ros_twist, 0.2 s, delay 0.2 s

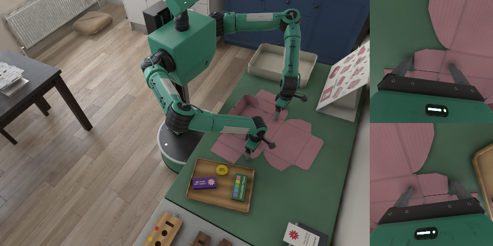R 628 -146 15, -1 4 -100, 8 -100 -4, 101. L 604 157 15, 0 -6 -100, 7 -100 6, 101. Base. Camera 944 -818 1135, -49 40 -77, 72 68 -11

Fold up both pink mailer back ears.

right_twist: {linear: {x: 0.001, y: 0.016, z: 0.021}, angular: {x: -0.23, y: 0.02, z: 0.01}}
right_gripper: {position: 0.100}
left_twist: {linear: {x: 0.004, y: -0.013, z: 0.022}, angular: {x: 0.24, y: -0.01, z: 0.01}}
left_gripper: {position: 0.100}
cmd_vel: {linear: {x: 0.000, y: 0.000}, angular: {z: 0.00}}
